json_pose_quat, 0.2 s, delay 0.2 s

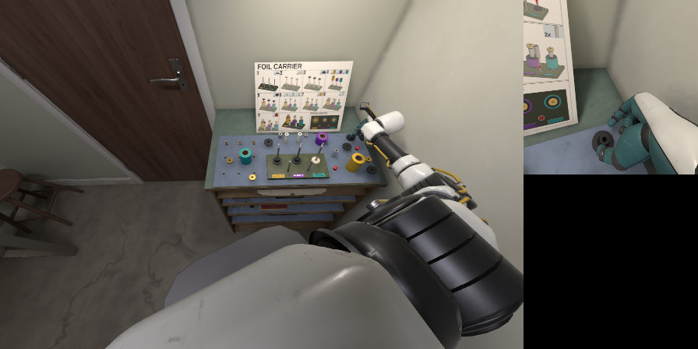R 419 -686 54, 33 17 -93, 45 -89 0, 19, tips 16 23 125, 15 71 125, 6 43 74, -10 41 66, -21 39 60. Base. Camera 57 -36 672, 47 -22 -86, -42 -91 0
{"arm": {"position": [0.419, -0.686, 0.054], "rotation": [0.046, -0.955, -0.227, -0.184], "gripper": 0.019, "thumb": [0.016, 0.023, 0.125], "index": [0.015, 0.071, 0.125], "middle": [0.006, 0.043, 0.074], "ring": [-0.010, 0.041, 0.066], "little": [-0.021, 0.039, 0.060]}, "base": [0.000, 0.000, 0.000]}

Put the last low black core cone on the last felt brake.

{"arm": {"position": [0.420, -0.686, 0.044], "rotation": [0.046, -0.956, -0.225, -0.184], "thumb": [0.016, 0.022, 0.125], "ring": [-0.010, 0.040, 0.065]}}
